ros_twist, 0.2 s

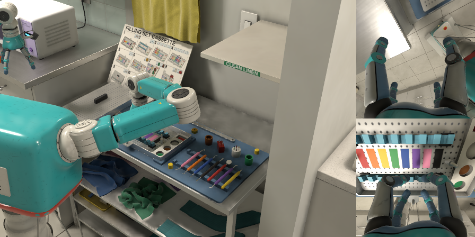R 411 -287 813, -2 1 -100, -90 -44 1, 36, tips 0 -25 123, 25 0 123, 0 25 123, -25 0 123. L 410 249 1010, 0 0 -100, 0 -100 0, 126, tips 0 73 123, 73 0 123, 0 -73 123, -73 0 123. Base. Camera -861 -922 1789, 78 29 -55, 35 -94 0

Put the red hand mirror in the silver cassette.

right_twist: {linear: {x: -0.004, y: -0.007, z: 0.004}, angular: {x: 0.00, y: 0.00, z: 0.00}}
right_gripper: {position: 0.036}
right_thumb: {thumb_x: 0.000, thumb_y: 0.000, thumb_z: 0.000}
right_index: {index_x: 0.000, index_y: 0.000, index_z: 0.000}
right_middle: {middle_x: 0.000, middle_y: 0.000, middle_z: 0.000}
right_ring: {ring_x: 0.000, ring_y: 0.000, ring_z: 0.000}
left_twist: {linear: {x: 0.000, y: 0.000, z: 0.000}, angular: {x: 0.00, y: 0.00, z: 0.00}}
left_gripper: {position: 0.126}
left_thumb: {thumb_x: 0.000, thumb_y: 0.000, thumb_z: 0.000}
left_index: {index_x: 0.000, index_y: 0.000, index_z: 0.000}
left_middle: {middle_x: 0.000, middle_y: 0.000, middle_z: 0.000}
left_ring: {ring_x: 0.000, ring_y: 0.000, ring_z: 0.000}
cmd_vel: {linear: {x: 0.000, y: 0.000}, angular: {z: 0.00}}
